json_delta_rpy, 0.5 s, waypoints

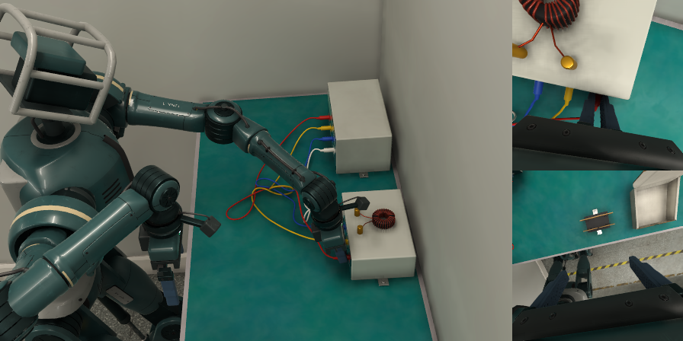R 281 -307 357, 0 0 -100, 0 -100 0, 110. L 613 -16 50, 24 0 -97, 0 -100 0, 11. Base. Camera 490 -1167 1344, -4 75 -66, 100 -1 -8

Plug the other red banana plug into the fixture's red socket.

{"right": {"position": {"x": 0.0, "y": 0.5, "z": 0.1}}, "left": {"position": {"x": -0.6, "y": 0.5, "z": -0.8}, "rotation": {"roll": -0.5, "pitch": -0.3, "yaw": -0.3}, "grip": 0.24}, "base": {"forward": -0.2, "left": 0.2, "turn_left": 0.0}}
